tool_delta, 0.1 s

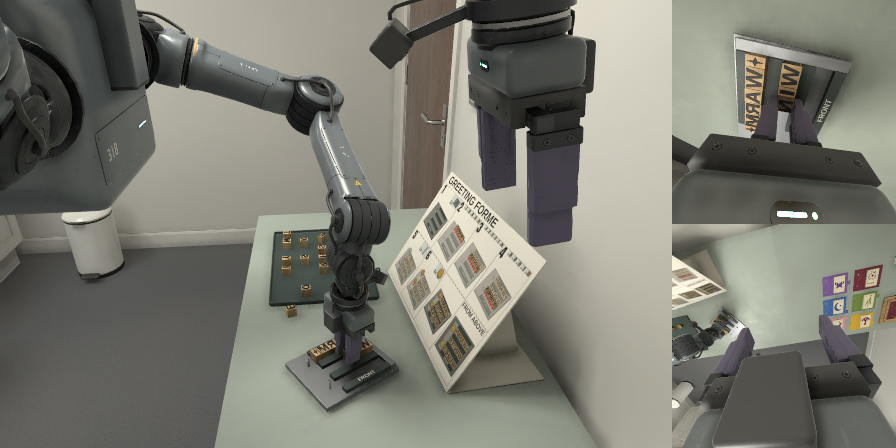R 143 165 365, 15 99 0, 5 -1 -100, 94. L 7 658 755, -3 100 5, 59 6 -81, 21. Base. Camera 697, -1 45 89, 100 2 0

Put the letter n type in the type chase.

R500500500 L502499503493500500491 B500500500
